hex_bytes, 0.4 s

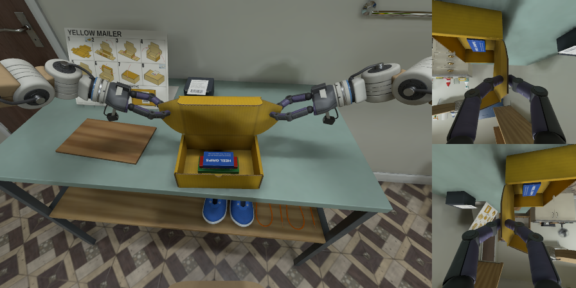R 168 343 439, -84 50 22, -25 0 -97, 1, tips 0 -9 146, 0 9 147. L -146 342 446, 85 50 18, -20 0 98, 3, tips 0 11 146, 0 -8 147. Base. Head 0 47. Camera 519, 0 74 68, 100 0 0

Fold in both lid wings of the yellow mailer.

8027FF7FD800800800FFF80097E6FE80061C670800800800800800800FFF8006F475A8009896E8800800800800800
